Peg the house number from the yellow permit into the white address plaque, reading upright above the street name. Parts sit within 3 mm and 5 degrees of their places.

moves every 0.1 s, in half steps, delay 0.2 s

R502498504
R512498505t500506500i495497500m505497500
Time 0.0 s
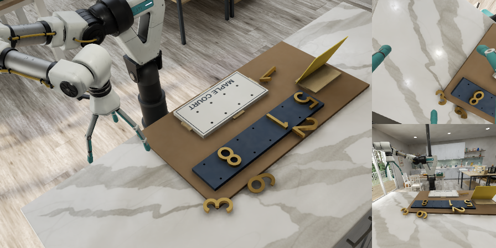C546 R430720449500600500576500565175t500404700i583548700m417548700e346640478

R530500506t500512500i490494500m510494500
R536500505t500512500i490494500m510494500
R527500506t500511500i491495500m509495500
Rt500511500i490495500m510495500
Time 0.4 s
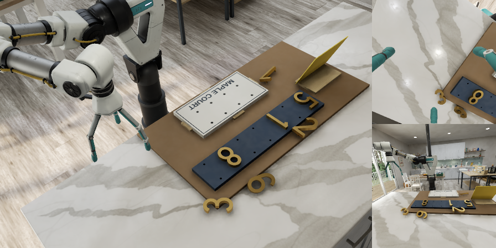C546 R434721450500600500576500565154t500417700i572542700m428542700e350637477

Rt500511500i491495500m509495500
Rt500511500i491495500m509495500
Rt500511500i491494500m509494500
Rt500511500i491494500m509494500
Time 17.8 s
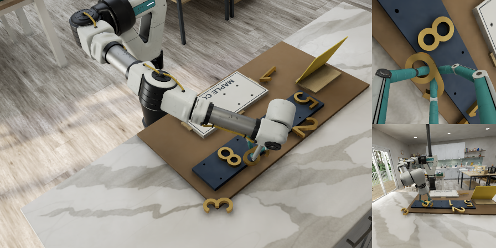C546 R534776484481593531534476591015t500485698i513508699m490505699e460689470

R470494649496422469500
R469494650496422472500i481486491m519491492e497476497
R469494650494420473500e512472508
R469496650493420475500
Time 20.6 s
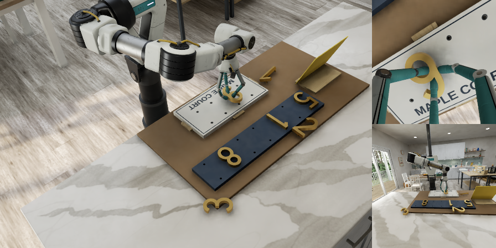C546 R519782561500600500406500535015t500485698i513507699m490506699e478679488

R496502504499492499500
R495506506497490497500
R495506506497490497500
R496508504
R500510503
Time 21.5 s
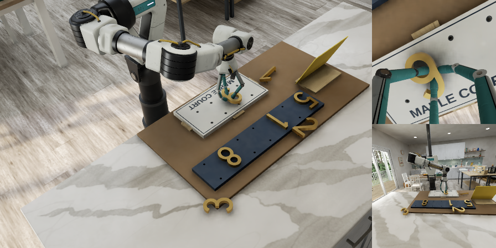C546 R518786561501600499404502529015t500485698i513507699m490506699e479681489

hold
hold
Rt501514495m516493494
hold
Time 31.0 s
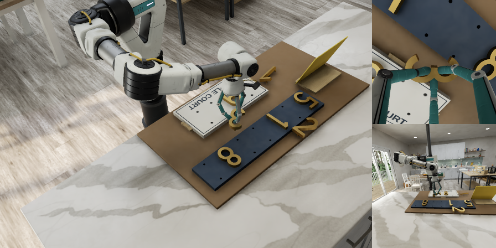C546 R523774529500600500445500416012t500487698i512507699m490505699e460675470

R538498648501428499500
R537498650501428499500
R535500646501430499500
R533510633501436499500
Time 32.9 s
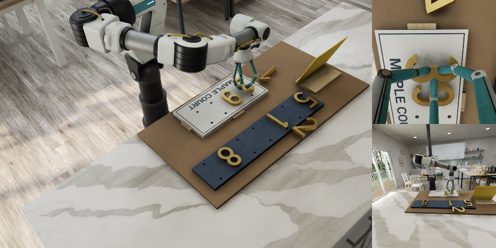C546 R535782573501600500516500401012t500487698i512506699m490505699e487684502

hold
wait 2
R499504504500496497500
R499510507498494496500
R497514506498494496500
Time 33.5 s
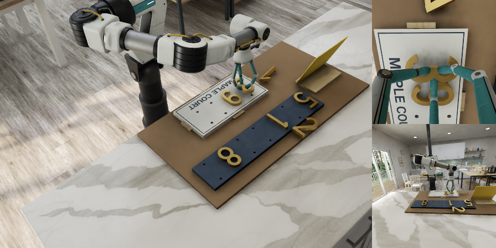C546 R534782573501600500517500401012t500487698i512506699m490505699e487684502

R499512504
R500512503
R499514501
R499514501
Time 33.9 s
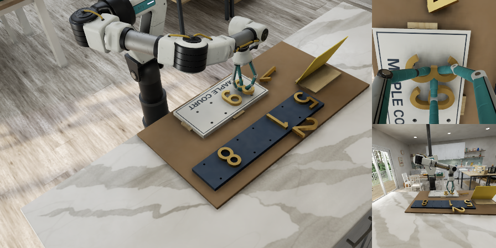C546 R535785573503600500519499402012t500487698i512506699m490505699e487685502

R499512501
R499508501
hold
Rt501514495m519491492
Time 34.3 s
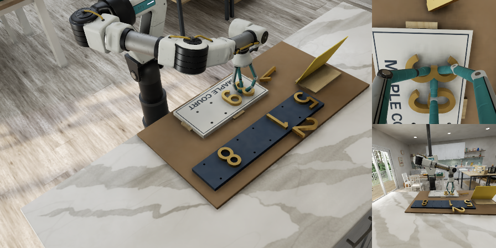C546 R535787573503600500519499402012t500487698i512506699m490505699e487686503

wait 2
Rt500507498i489492496m510495497
Rt500501500i500500501m501500500
Rt500499500i501500500m499500500
Rt500499500i501501500m499501500
Rt500498499i501501499m498501499
Rt500498499i502501499
Rt500493500i506503499m492504500
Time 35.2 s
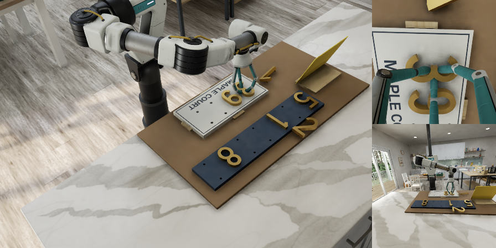C546 R535787573503600500519499402018t500484698i514508700m488507699e487686503

Rt500494501i505503500
hold
hold
hold
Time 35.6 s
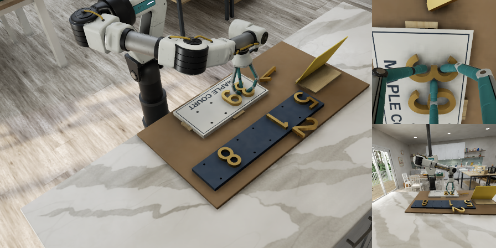C546 R535787573503600500519499402032t500478699i519511699m480511699e487686503

hold
R499486501
R499474501
R499456501
R499446501
R499448501
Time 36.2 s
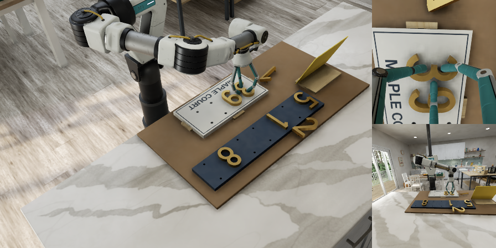C546 R535785573503600500519499402032t500478699i519511699m480511699e487684502

R499458501
R499476501
hold
hold
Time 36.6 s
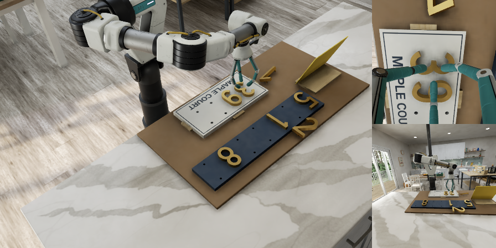C546 R534777573503600500519499402032t500478699i519511699m480511699e487680501

hold
hold
B499505500
B496514500
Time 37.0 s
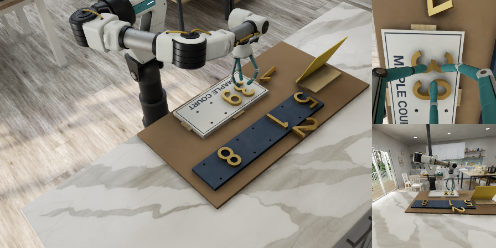C546 R535776573503600500519499402032t500478699i519511699m480511699e487680501

B494525500
B492535500
B490544500
B487551499
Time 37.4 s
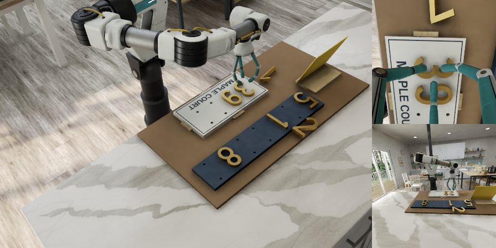C546 R539776580503600500519500402032t500478699i519511699m480511699e493680510

B486556499
B485559500
R499498501 B485562500
B484564500
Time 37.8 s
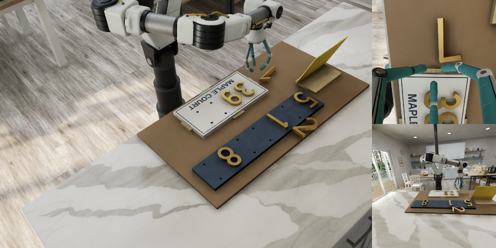C546 R555776602503600500519499402032t500478699i519511699m480511699e507680531

B484565500
B485564500
B486560500
B486555500
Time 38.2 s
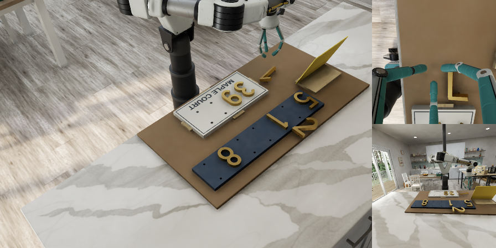C546 R572776626503600500519499402032t500478699i519511699m480511699e524680554

B487549500
B490542500
B492533500
B494524500
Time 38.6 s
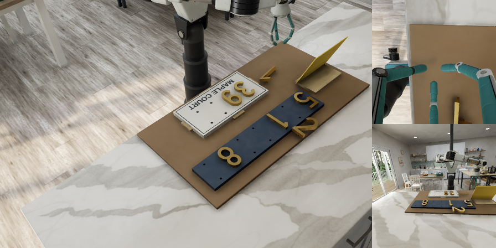C546 R585776645503600499519499402032t500478699i519511699m480511699e537680571

B496514500
hold
hold
hold
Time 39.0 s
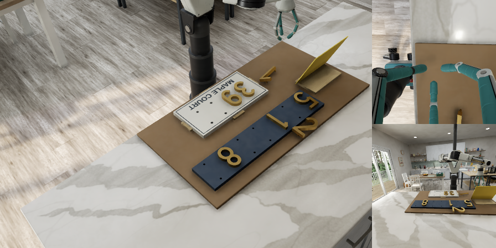C546 R589776650503600499519499402032t500478699i519511699m480511699e540680576

hold
hold
hold
hold
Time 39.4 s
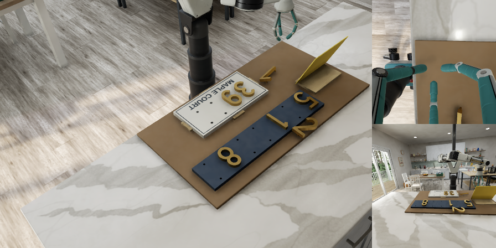C546 R588776649503600500519499402032t500478699i519511699m480511699e540680577

hold
hold
hold
R496498496499510499500
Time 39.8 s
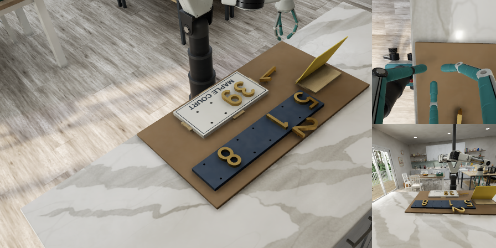C546 R589776650503600500519499402032t500478699i519511699m480511699e541680578

R488498489498524496500
R482500478498542493500
R474500469498558490500
R470500462498570490500
R465498458498578487500
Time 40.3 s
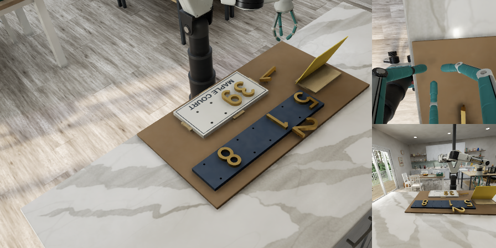C546 R587776647505600498503498400032t500478699i519511699m480511699e539678574

R464498456499582486500
R464500456501584484500
R465500455503584484500
R465500455505582483500
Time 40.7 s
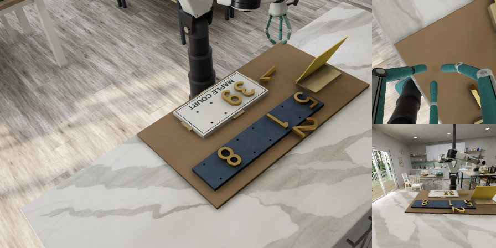C546 R581776638512599493452500412032t500478699i519511699m480511699e535675568

R465500455506582481500
R465500455506582481500
R467500456508582480500
R465500458509582478500
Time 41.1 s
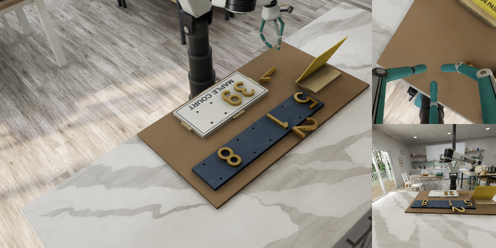C546 R576776631518598490420509440032t500478699i519511699m480511699e529674561

R465500458510582477500
R467500456512582478500
R468500458513580477500
R467500456514580475500e458524460
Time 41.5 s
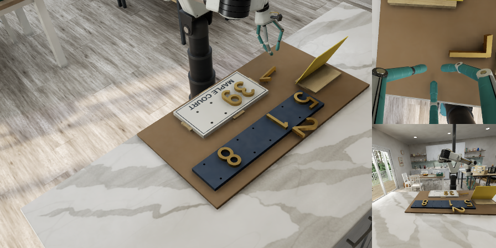C546 R570777621525595485403524491032t500478699i519511699m480511699e524676554

R467500456516578474500e454526458
R467502459517578472500e454530461
R468506460517574475500
R473510465516566477500
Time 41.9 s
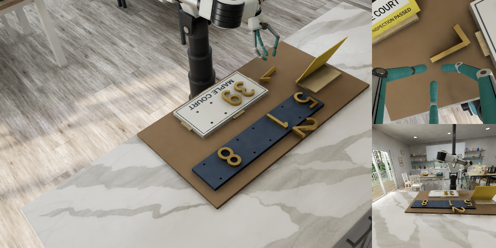C546 R566777614531593481413536533032t500478699i519511699m480511699e516681547

R480520474513548482500
R488526486508530488500
R494520495
hold
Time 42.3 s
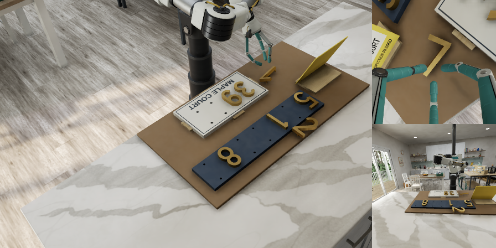C546 R561780607536591478437541566032t500478699i519511699m480511699e509688543

hold
hold
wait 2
R502500504
R503500506
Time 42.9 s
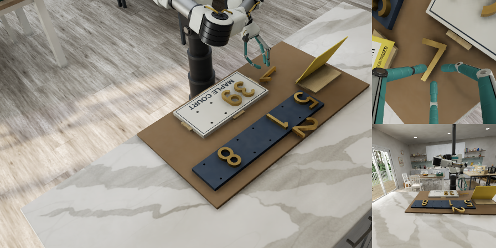C546 R561781607536590477439541567032t500478699i519511699m480511699e509689543

hold
hold
hold
hold
R504508498500502500500
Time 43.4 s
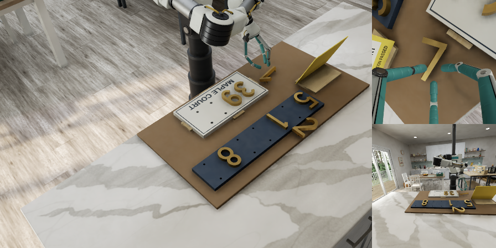C546 R561781607536590477439541567032t500478699i519511699m480511699e509689543

R510520495
R514534491
R517542491499502499500
R515540492e497518500
R513530495
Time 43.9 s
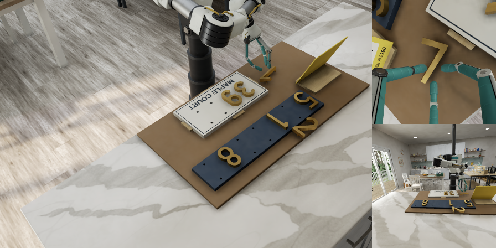C546 R563785606536590477439541568032t500478699i519511699m480511699e509693543

R507516498
hold
hold
hold
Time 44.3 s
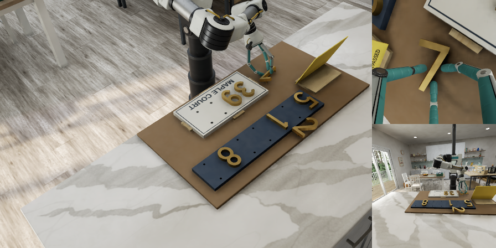C546 R565790604536590476440542568032t500478699i519511699m480511699e509694544

Rt500504500i496498500m504498500
hold
Rt500504500i496498500m504498500
Rt500504500i496498500m504498500
Rt500504500i496498500m504498500
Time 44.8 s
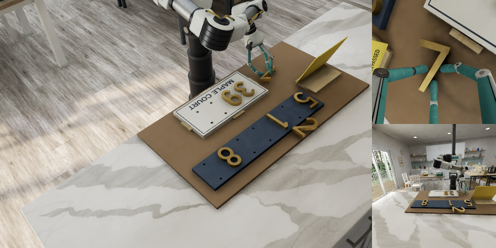C546 R565790604536590476440542568023t500482699i515509699m484509699e509694544

Rt500504500i496498500m504498500
Rt500499500i496498500m504498500
Ri496497500m504497500
Ri501500500m504497500
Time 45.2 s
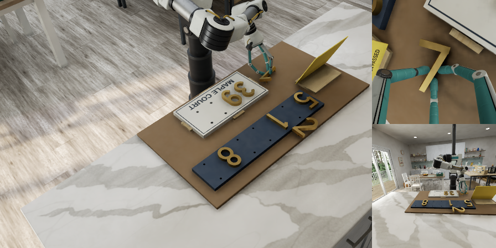C546 R565790604536590476440542568016t500485699i512507699m488507700e509694544

Rm504497500
Ri499499500m501499500
Rt500507498i490494497m507495497
Rt500513496i483490493m514491493
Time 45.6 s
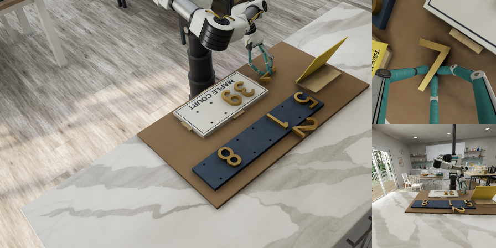C546 R565790604536590476440542568015t500482699i511507700m492505700e509694544

Rt500517494i481488491m519488490
R499488504t500517494i486489493m516488492
R495472506t500517494i487489494
R490450508m515487492
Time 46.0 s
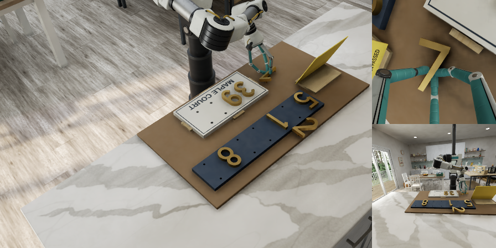C546 R565790604536590476440542568006t500484699i504504698m495504698e509694544

R485428508i487488493
R466424493497490506500e473440476
R440434465496478513500e435424455
R416456432494464522500t500516495i488487494e396420439
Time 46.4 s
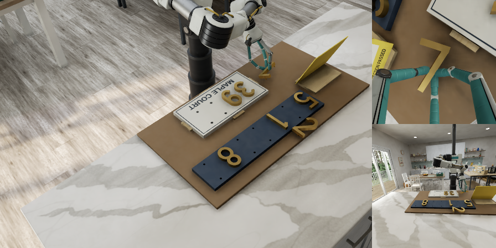C546 R562780605536590477439542567006t500485698i504504698m495504698e508688542

R399476411494456524500m514486493e356424432
R393490403494450527500e336436437
R393494400496448526500e325440452
R393494400497448527500e316446465
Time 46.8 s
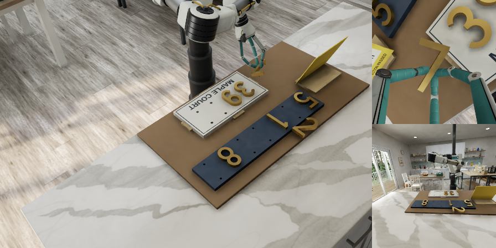C546 R548775593530593480422536551006t500484699i504504698m495503698e487675531

R393494400497446527500i489487493m513486492e312456481
R395496402498446526500e310466495
R396496400500444524500
R396496400501444523500e306512524
